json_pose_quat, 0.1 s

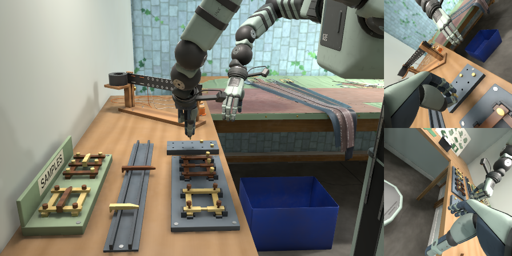R 328 -208 68, -1 0 -100, 36 93 -1, 81, tips 13 -10 103, 18 89 104, 3 90 105, -11 90 102. L 470 -18 73, 0 0 -100, -7 100 0, 1, tips 12 -32 104, 21 -47 106, 5 -43 104, -8 -36 48. Base. Camera 440 859 399, 3 -94 -34, -100 -3 1
{"right": {"position": [0.328, -0.208, 0.068], "rotation": [0.006, -0.181, -0.983, 0.002], "gripper": 0.081, "thumb": [0.013, -0.010, 0.103], "index": [0.018, 0.089, 0.104], "middle": [0.003, 0.090, 0.105], "ring": [-0.011, 0.090, 0.102]}, "left": {"position": [0.470, -0.018, 0.073], "rotation": [0.001, 0.034, -0.999, 0.001], "gripper": 0.001, "thumb": [0.012, -0.032, 0.104], "index": [0.021, -0.047, 0.106], "middle": [0.005, -0.043, 0.104], "ring": [-0.008, -0.036, 0.048]}, "base": [0.000, 0.000, 0.000]}

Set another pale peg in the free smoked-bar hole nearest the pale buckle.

{"left": {"position": [0.471, 0.029, 0.072], "rotation": [0.001, 0.038, -0.999, 0.001], "gripper": 0.000, "thumb": [0.013, -0.038, 0.102], "index": [0.019, -0.041, 0.104], "ring": [-0.008, -0.035, 0.049]}}
